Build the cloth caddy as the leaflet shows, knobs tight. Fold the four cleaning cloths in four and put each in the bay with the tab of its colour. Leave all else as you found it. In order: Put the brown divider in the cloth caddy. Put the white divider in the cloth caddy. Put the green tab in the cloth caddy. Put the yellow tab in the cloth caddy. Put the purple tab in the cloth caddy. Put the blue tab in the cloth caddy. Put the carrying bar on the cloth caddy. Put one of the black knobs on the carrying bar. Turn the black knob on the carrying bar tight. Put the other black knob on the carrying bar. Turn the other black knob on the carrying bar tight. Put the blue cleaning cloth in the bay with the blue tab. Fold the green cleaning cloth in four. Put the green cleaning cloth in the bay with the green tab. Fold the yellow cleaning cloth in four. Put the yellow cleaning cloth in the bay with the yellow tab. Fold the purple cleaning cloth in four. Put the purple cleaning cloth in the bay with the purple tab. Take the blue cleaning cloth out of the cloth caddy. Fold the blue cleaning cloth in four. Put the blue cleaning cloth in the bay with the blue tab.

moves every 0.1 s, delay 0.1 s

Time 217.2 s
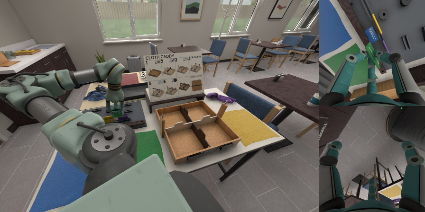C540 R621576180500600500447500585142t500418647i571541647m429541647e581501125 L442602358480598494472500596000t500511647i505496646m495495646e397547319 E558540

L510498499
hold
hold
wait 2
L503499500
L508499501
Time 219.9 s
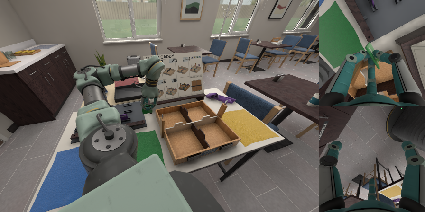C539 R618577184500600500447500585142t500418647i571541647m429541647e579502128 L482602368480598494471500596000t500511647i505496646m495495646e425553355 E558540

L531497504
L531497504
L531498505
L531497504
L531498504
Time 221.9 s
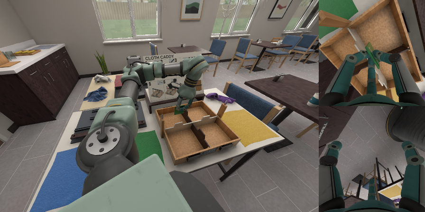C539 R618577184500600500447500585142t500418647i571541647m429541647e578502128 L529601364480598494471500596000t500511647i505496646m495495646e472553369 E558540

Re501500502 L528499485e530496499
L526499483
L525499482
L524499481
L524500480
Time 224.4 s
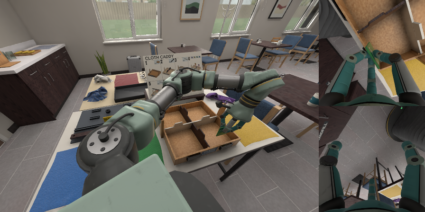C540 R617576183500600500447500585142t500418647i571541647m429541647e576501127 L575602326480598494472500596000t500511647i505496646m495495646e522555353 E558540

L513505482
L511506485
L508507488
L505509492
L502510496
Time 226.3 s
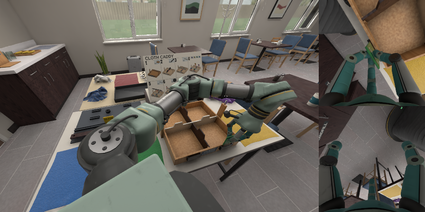C540 R617576183500600500447500585142t500418647i571541647m429541647e576501127 L581608320480598494472500596000t500511647i505496646m495495646e527559349 E558540

hold
L498500499501500500500
L498500499502500500500
L498501499503501501500
L498502499503501501500
L498502498503501501500
L498503499503501501500e504496497
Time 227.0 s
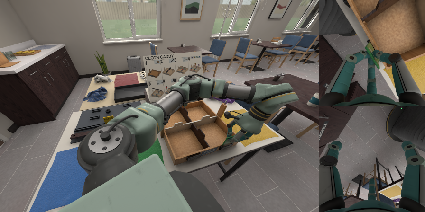C540 R617576183500600500447500585142t500418647i571541647m429541647e576501127 L581609320479598497472497596000t500511647i505496646m495495646e528559349 E558540

L498504499
L498504500
L499505500
L499504500
L499504500
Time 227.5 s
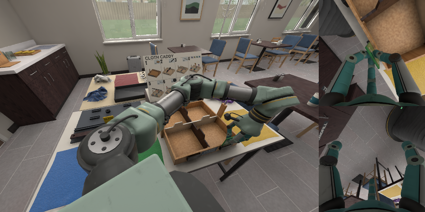C540 R617576183500600500447500585142t500418647i571541647m429541647e576501127 L581611319478598499473495596000t500511647i505496646m495495646e529558348 E558540

L498504500
L498504500
L498503500
hold
hold
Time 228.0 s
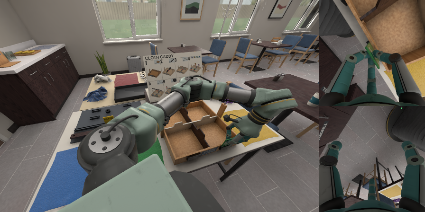C540 R617576183500600500447500585142t500418647i571541647m429541647e576501127 L581613319478598499473495596000t500511647i505496646m495495646e529559348 E558540

L499500501
hold
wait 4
L498500500
L498501500
L498502500
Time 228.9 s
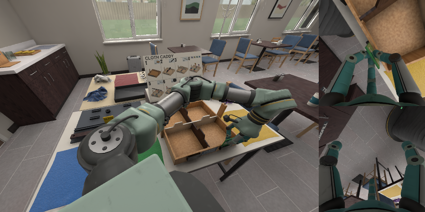C540 R617576183500600500447500585142t500418647i571541647m429541647e576501127 L581613319478598499473495596000t500511647i505496646m495495646e529560348 E558540

L499503500
L499503500
L499504500
L498504500
L498504500
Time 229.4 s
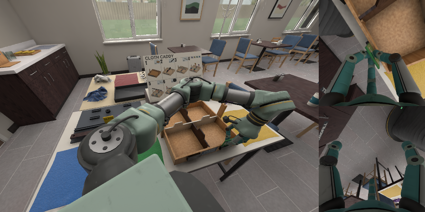C540 R617576183500600500447500585142t500418647i571541647m429541647e576501127 L581615319478598499473495596000t500511647i505496646m495495646e529561348 E558540

L498504500
hold
hold
hold
L499501500
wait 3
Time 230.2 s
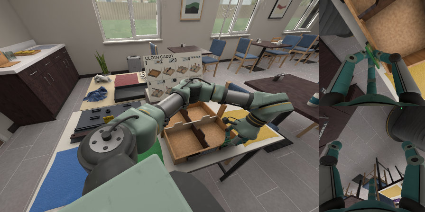C539 R618577184500600500447500585142t500418647i571541647m429541647e577502129 L581617321478598499473495596000t500510647i505496645m495495646e529562349 E558540

L498502501
L498503501
L498504501
L498505500
hold
L498506500
hold
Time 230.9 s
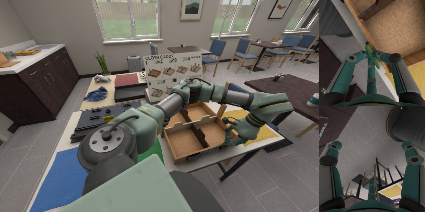C539 R618577184500600500447500585142t500418647i571541647m429541647e578502129 L581617321479598499473495596000t500510646i505495645m495495646e529563349 E558540

hold
L498504501t500483491i481512486m518512486
L498502501t500494497i493504496m506504496
L498500501t500501500i501500500m499500500
L498498500t500502500i502499500m499499500
Lt500503500i503499500m498499500
L498497500t500503500i503498500m497499500
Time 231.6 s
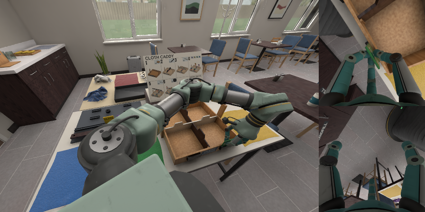C539 R618577185500600500447500585142t500418647i571541647m429541647e578502129 L581617321478598499473495596005t500513647i507494646m493494646e529563349 E558540

Lt500510499i509496500m490495500
Lt500507499i509496500m490496500
Lt500504500i507497501
Li504498501
hold
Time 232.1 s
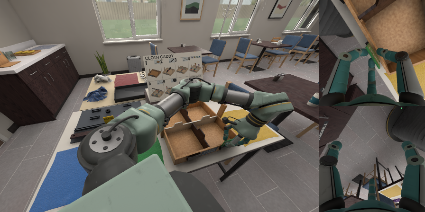C540 R617576183500600500447500585142t500418647i571541647m429541647e576501127 L581616319478598499473495596024t500521646i517490646m483490646e529562348 E558540

Li501500500
L499498500
L499495500
L499490500
L499484501
L499479501
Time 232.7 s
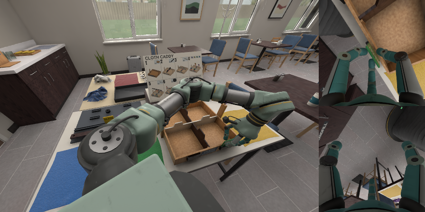C540 R617576183500600500447500585142t500418647i571541647m429541647e576501127 L581615319478598499473495596025t500521647i518490646m482490646e529561348 E558540

L498475502
L497473504
L492473508499503499500
L487475513498507498500
L478479522497513497500
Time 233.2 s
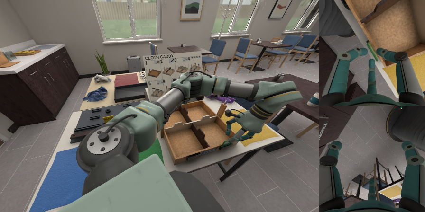C540 R617576183500600500447500585142t500418647i571541647m429541647e576501127 L579605321479598499475495597025t500521647i518490646m482490646e527554350 E558540

L469483529496518496500
L463486535496522495500
L459488538496524495500
L457489539495525495500
L457489539495525495500
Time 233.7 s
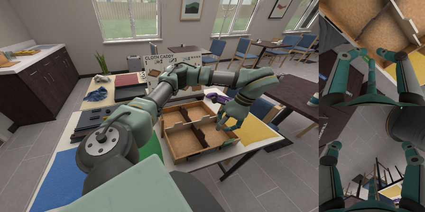C540 R617576183500600500447500585142t500418647i571541647m429541647e576501127 L569600332484599499498500600025t500521647i518490646m482490646e515550357 E558540

L457490539495525495500
L457491538495525495500
L456493536496526496500
L455495534498526496500
L455496532499526496500
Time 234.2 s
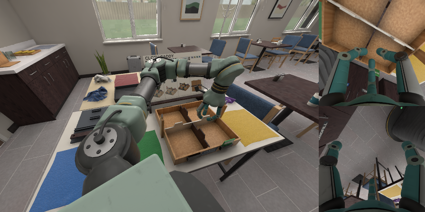C539 R618577184500600500447500585142t500418647i571541647m429541647e577502128 L552597349490599497534506594025t500521647i518490646m482490646e490547367 E558540

L454497530499526496500
L454498529499526497500
L454498528500526497500
L454499528500526497500
L454499528500526496500
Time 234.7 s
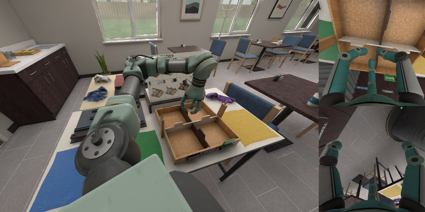C539 R618577184500600500447500585142t500418647i571541647m429541647e578502128 L535597360495600499563504577025t500521647i518490646m482490646e469546368 E558540

L454499528500526496500
L454499527500526496500
L454499524500526497500
L454499521500526497500
L453499514500527498500
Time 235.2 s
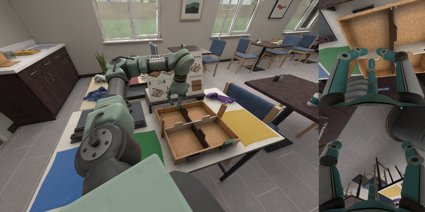C539 R618577184500600500447500585142t500418647i571541647m429541647e578502128 L519597370499600500586500552025t500521647i518490646m482490646e450548365 E558540

L453499507500527499500
L452499501500527500500
L452498497500526500500
L452499495500526501500
L452498494500526500500
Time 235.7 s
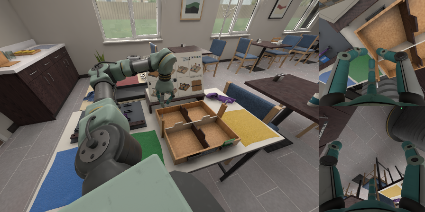C541 R621572183500600500447500584142t500418647i571541647m429541647e581497127 L503592370501600500598499520025t500521647i518490646m482490646e435548357 E558540

L452499493500527500500
L451499493500527500500
L451499493500527501500
L451499493500526501500
L452498493500526501500
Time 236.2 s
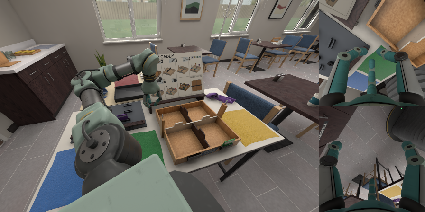C541 R621572183500600500447500584142t500418647i571541647m429541647e581497127 L487592368500600500599500489025t500521647i518490646m482490646e423553350 E558540

L452499494500526500500
L452499494500527500500
L451501495500527500500
L450502496500527500500
L449505497500526500500
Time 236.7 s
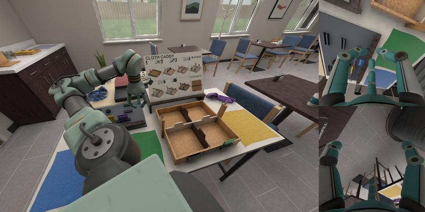C539 R618577184500600500447500585142t500418647i571541647m429541647e578502129 L465598368500600500588500453025t500521647i518490646m482490646e405559338 E558540

L448506498500526500500
L448508498500526501500
L448508499500526501500e475492462
L448508499500527500500e477493462
L448509499500527500500e480494463
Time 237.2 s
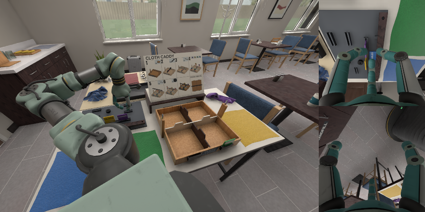C539 R619577185500600500447500585142t500418647i571541647m429541647e579502129 L446601368500600500567500426025t500521647i518490646m482490646e394556323 E558540

L448509499500527500500e481493463
L449509499500526500500e484493466
L450510499500526500500
L455512499500523500500
L462515498500519500500
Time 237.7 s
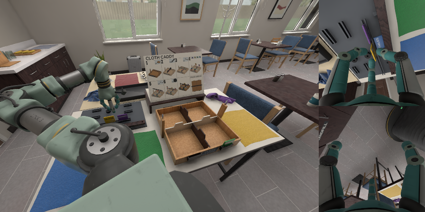C539 R619577185500600500447500585142t500418647i571541647m429541647e579502129 L427605368500600499539499408025t500521647i518490646m482490646e388554311 E558540

L472517498e494494483
L480519498500507500500e496495488
L488517498e498500494
L492515498e498504495
hold
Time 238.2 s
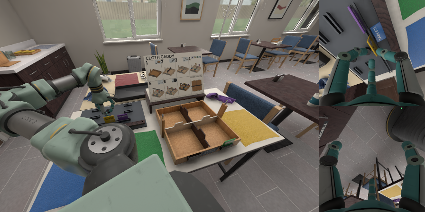C540 R622576181500600500447500585142t500418647i571541647m429541647e581501125 L424610365500600499528499404025t500521647i518490646m482490646e390552304 E558540

hold
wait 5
L500499499
L501499498
hold
hold
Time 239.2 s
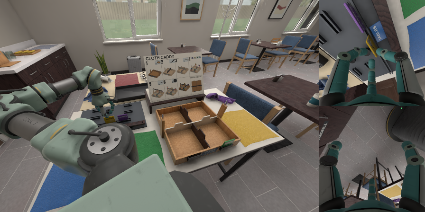C539 R619577185500600500447500585142t500418647i571541647m429541647e579502129 L419614367500600499528499404025t500521647i518490646m482490646e386554306 E558540

hold
hold
L499501499
L499503499
L499506499
L499509500t500499500i499500500
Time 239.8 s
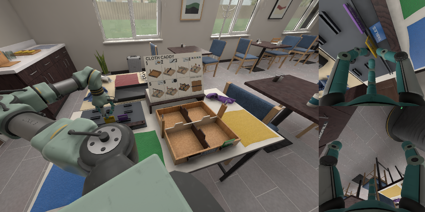C539 R619577185500600500447500585142t500418647i571541647m429541647e579502129 L419615367500600499528499404025t500521647i518490646m482490646e386555305 E558540

L500513499501500500500i500501500
L500516499i500501500
L500516499i501500500e499503499
L499515499t500499500i499500500e500499501
L499512499t500499500
